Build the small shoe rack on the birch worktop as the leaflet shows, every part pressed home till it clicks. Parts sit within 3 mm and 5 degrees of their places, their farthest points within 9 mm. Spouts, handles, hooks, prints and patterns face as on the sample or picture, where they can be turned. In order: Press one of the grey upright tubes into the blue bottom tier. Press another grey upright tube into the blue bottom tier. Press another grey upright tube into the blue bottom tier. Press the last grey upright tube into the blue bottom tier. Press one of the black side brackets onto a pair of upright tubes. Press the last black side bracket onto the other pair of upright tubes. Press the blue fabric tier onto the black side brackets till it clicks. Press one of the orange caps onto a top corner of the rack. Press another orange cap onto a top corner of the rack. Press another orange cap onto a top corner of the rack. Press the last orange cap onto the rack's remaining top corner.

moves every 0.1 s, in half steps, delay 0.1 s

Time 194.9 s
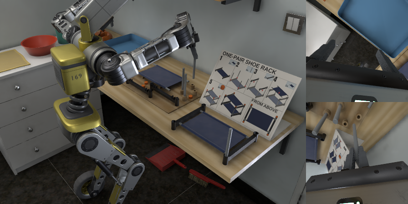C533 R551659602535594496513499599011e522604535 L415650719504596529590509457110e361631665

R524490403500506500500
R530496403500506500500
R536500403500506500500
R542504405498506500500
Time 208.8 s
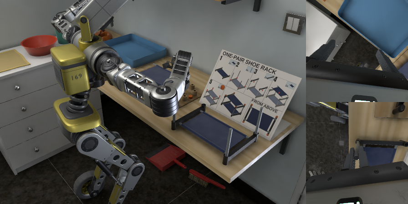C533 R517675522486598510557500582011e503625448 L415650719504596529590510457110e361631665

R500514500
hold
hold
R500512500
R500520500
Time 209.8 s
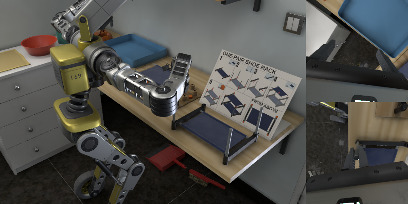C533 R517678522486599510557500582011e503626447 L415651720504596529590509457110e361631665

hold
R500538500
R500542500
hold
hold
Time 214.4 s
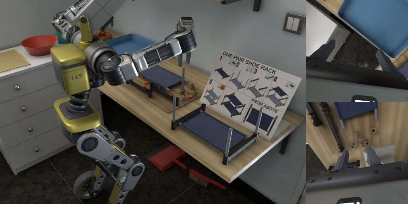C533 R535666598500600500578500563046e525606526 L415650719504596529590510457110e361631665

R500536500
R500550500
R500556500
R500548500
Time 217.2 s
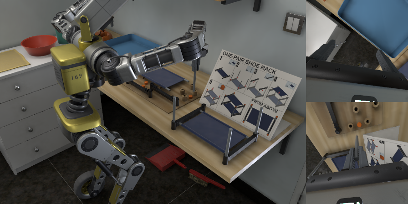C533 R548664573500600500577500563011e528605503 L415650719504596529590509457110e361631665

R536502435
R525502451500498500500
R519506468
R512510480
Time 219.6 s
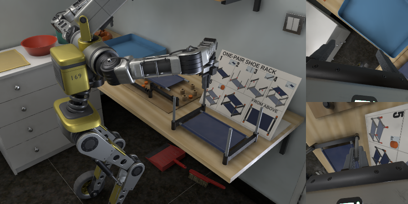C533 R557678555500600500576500565011e528612491 L415650719504596529590509457110e361631665

R500534498
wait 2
R500526498
R500520498
R500512498
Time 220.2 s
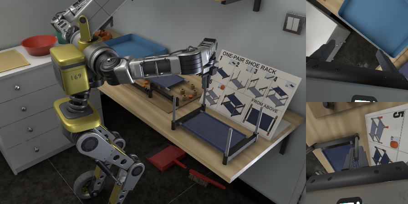C533 R557678555500600500576500565011e528612490 L415651719504596529590509457110e361631665

R500504500500500500519
R500502500
R500496500
R500478500
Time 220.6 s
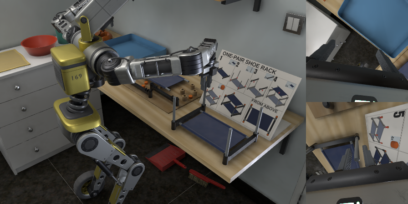C533 R557678555500600500576500565030e528612490 L415651719504596529590510457110e361631665

R500460500
R498442502502500500500
R490438508502500502500
R461466527506500506500
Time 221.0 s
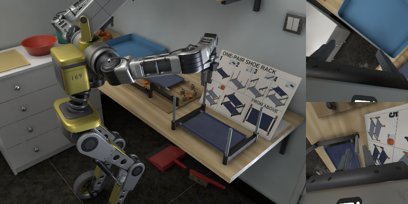C533 R557670556500600501576499565030e527610490 L415650719504596529590510457110e361631665

R431504548510502508503e500494508
R419534558512502510500e504504514
R419546558512502510505
R419554556512502510500
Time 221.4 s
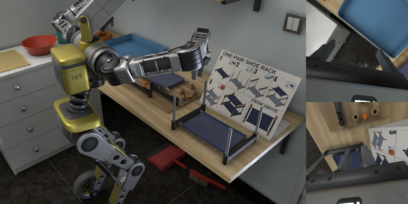C533 R545669564495600507577500564033e527608492 L415651719504596529590510457110e361631665

R421556554514502510506
R421556556514500510500
R423556554514500510500
R425556552512502510500e507520540
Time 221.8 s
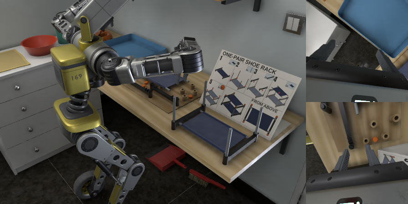C533 R527681577487598516578499563043e530614497 L415650719504596529590510457110e361631665

R429552548512502510500e507524538
R445540539510500508500e505526530
R461530527508500506500e501516526
R476526517e502514516
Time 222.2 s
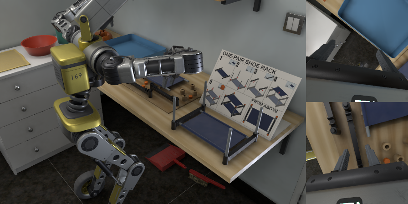C533 R512692587481595524578500563043e531619505 L415650720504595529590509457110e361631665

R484520512504500502500e502516508
R492512506e500506506
Re500502500
hold
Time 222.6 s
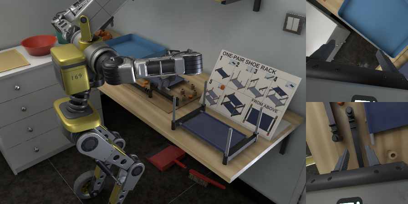C533 R508696590479594527578500563043e531621508 L415651719504596529590510457110e361631665

hold
hold
hold
R500516500
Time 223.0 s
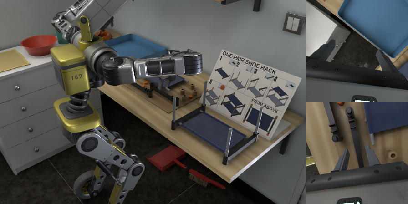C533 R508696590479594527578500563043e531622508 L415650719504596529590510457110e361631665

R500532500
R500544500
R500548500
R500540500
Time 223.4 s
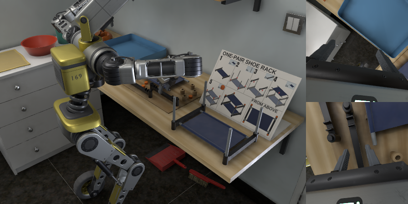C533 R508704590479594527578500562043e531625509 L415650719504596529590510457110e361631665

R500528500
R500514500
hold
hold
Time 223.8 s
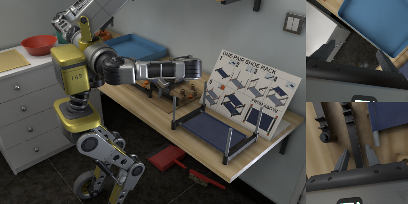C533 R508709590479594527578500563043e531628510 L415650719504596529590510457110e361631665

R500500500500502500460
R500500500500502500460
R500500500500500500475
hold
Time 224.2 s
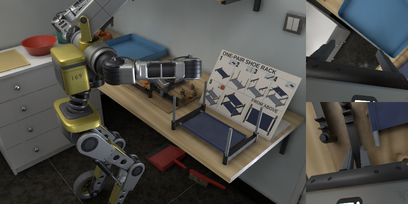C533 R508709590479594527578500562017e531628510 L415650719504596529590510457110e361631665

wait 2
R500486500
R502470496500502500500
R511456476498510500500
R521448451494520500500e497456448
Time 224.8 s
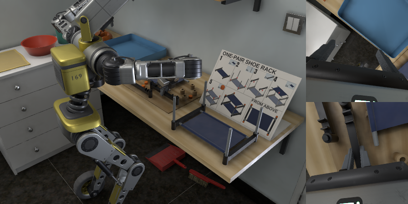C533 R508706590479594527579500562017e531627509 L415650720504596529590510457110e361631665

R530444433494528500500e492454426
R534444423494530500500
R538448417492532500500
R540452415492532498500
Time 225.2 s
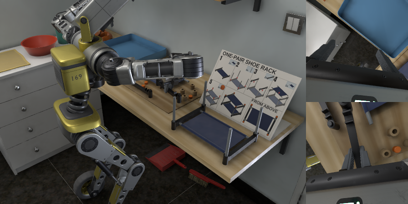C533 R514694576485595527589501545017e530618493 L415651719504596529590510457110e362631665

R542456415494532498500
R544458415496532500500
R544460413496532500500
R546462413496532498500e452504421
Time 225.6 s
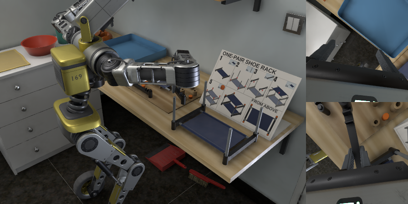C533 R523683557492596526598502522017e522616472 L415650719504596529590509457110e362631665

R550464413496532498500
R552466415496532498500
R556470415498532498500
R558470415498532498500
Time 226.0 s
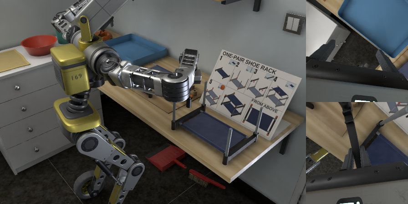C533 R533675538500597525600501498017e511619456 L415650719504596529590509457110e361631665

R560472415498532498500
R562474418500532496500
R564476418500532496500
R566476420500532498500
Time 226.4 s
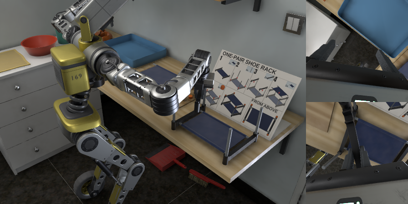C533 R546669520508597525596499473017e502625447 L415651719504596529590509457110e361631665

R568478422502532498500
R570482424504532496500
R574482426504532496500
R578482428504532498500
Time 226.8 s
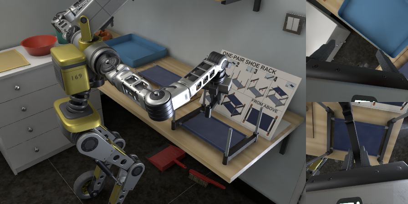C533 R561664502515596524587499451017e499627444 L415650719504596529590509457110e361631665

R578484434504532498500
R575488442504530496500
R563492456502524496500
R547494469502516496500
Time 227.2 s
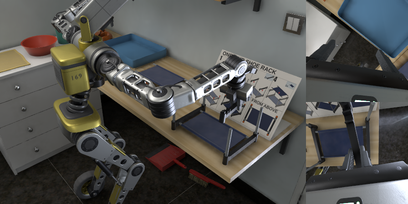C533 R578661487522595523573500431017e502625447 L415650719504596529590509457110e361631665

R534500481502512496500
R524504487502510498500e508488508
R514502492
hold
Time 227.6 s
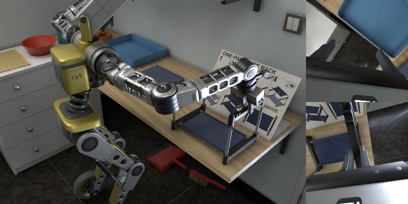C533 R586661482526594522565500424017e504623449 L415650719504596529590509457110e361631665

hold
hold
R500510502
R500520502
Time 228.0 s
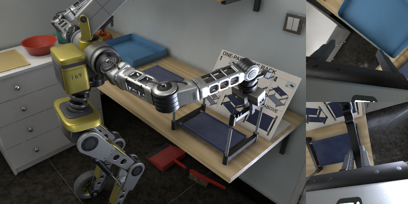C533 R587661482526594522565500424017e505623449 L415651719504596529590510457110e361631665

R500520500
R500516500
R500516500
R500516500
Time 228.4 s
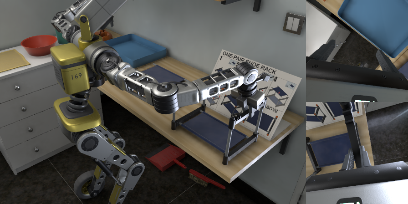C533 R587665482526594522565500424017e504623449 L415650719504596529590510457110e361631665

R500520500
R500524500
R500526500
R500522500
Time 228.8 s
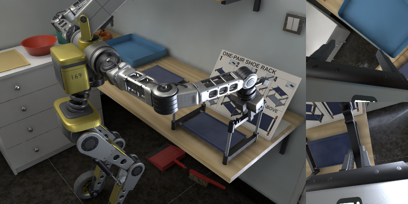C533 R587669482526594522565500424017e504624448 L415650719504596529590509457110e361631665

R498514500
hold
hold
R500514498
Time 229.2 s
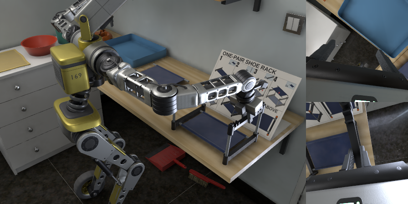C533 R587672482527594522565500424017e504625448 L415650720504596529590509457110e361631665

R500520498
R500528498
R500534498
R500536498
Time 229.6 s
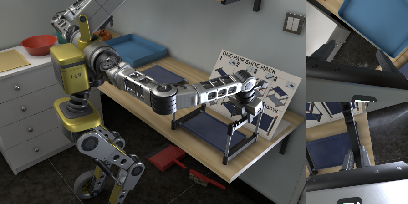C533 R587672482527594522565499424017e504625448 L415651720504596529590509457110e361630665

hold
hold
R500538498
R500542498
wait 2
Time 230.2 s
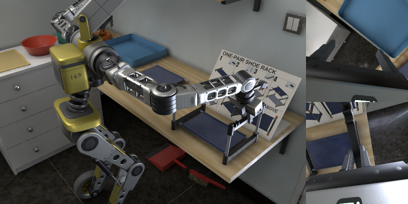C533 R587672482527593523565499424017e504625448 L414651720504596529590509457110e361631665

R500532500
R500522500
R500514500
R500506500498500504517
R500502500
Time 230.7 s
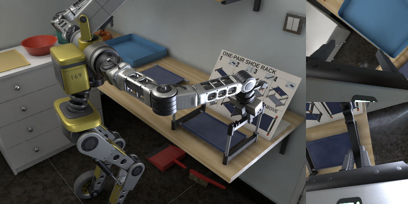C533 R587672482527594523565500424017e503625448 L415651720504596529590509457110e361631665

R502496500
R500480500
R496464504
R484454518498494500500
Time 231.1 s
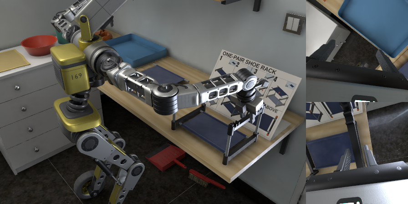C533 R587670482526594522565500424034e504625448 L415650719504596529590510457110e361631665

R469450535496486500500
R451462555494480500500
R436478570492476502500
R432492576492474502500
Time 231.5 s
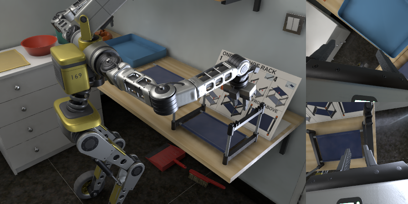C533 R578661491524595521573497432034e503624448 L415650719504596529590510457110e361631665

R430500580494474502500
R430508580494474502500
R430510578494474502500
R430514578494474502500
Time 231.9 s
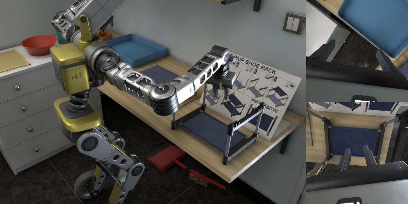C533 R563661509519596520585494448034e503624448 L415650719504596529590510457110e361631665

R430516578494474502500e516484518
R430518578496472502500e521478523
R432518578496472502497e525474527
R432522576496474504500
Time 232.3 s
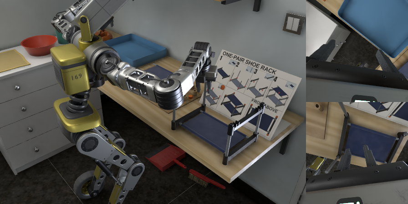C533 R548664526514597519594493467034e507621451 L415651719504596529590510457110e361631665

R432522576496474502500
R432524576496474502500
R432526576498474502500
R432526576498474502500e538470567
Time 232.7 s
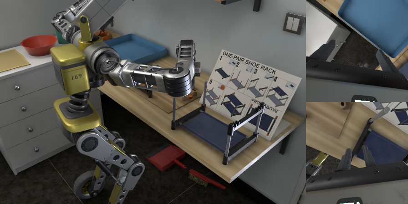C533 R533669543509598517599493486031e515615461 L415650719504596529590510457110e361631665

R432526576498474502497
R432526576498472502500
R434528576498472504500
R434530576498474504500
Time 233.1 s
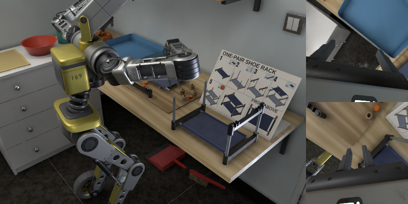C533 R517675560504599517600494507028e523610478 L415650719504596529590510457110e361631665

R434530574500474502497e521490603
R434528574500474502500
R432530574500474502500
R434530576500472502500
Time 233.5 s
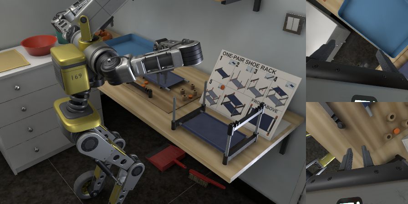C533 R503682577499599515596497527025e529608501 L415650719504595529590510457110e361631665

R434530574500472504500
R434530574500474504500e485518602
R434530574502474502500e478520599
R434530572502474502500e474524591
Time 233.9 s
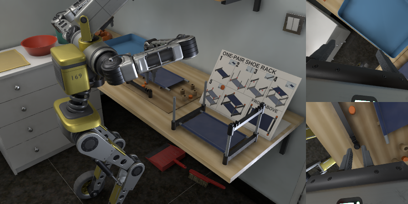C533 R488689593494599514589499546025e528612524 L415650719504596529590510457110e361631665

R440528569502476502500
R453522555502480502500
R465518539502486502500
R475514527502490502500
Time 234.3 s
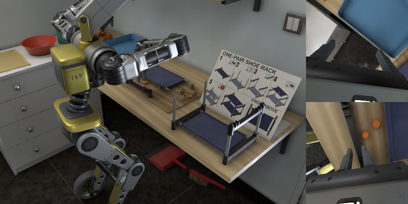C533 R476694607490599513579500561025e521617542 L415650720504596529590510457110e361631665

R484512520502492502500
R492508510
R498504502500500500500
hold
